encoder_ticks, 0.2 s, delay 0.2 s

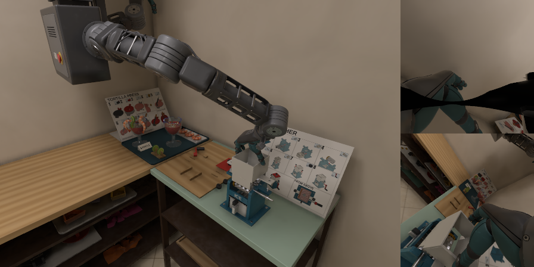R joints 34 87 -70 60 -31 75 28, 358 -648 1107, 34 4 -94, -10 100 1, 93, tips 15 -9 124, 21 100 126, 4 98 125, -12 95 122. L joints 103 -20 53 87 -64 -115 -54, 532 393 1635, 0 0 -100, -100 0 0, 96, tips 15 12 123, 21 -106 124, 4 -106 125, -13 -107 122. Torso joints 708. Base. Camera -262 -1113 1551, 57 70 -42, 77 -63 0
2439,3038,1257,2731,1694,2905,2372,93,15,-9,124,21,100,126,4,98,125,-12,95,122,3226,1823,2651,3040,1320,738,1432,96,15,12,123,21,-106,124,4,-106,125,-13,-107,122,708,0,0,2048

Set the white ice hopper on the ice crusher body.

2436,3030,1255,2722,1689,2906,2372,78,14,8,127,21,92,128,4,88,125,-12,94,122,3226,1823,2651,3040,1320,738,1432,96,15,12,123,21,-106,124,4,-106,125,-13,-107,122,708,0,0,2048
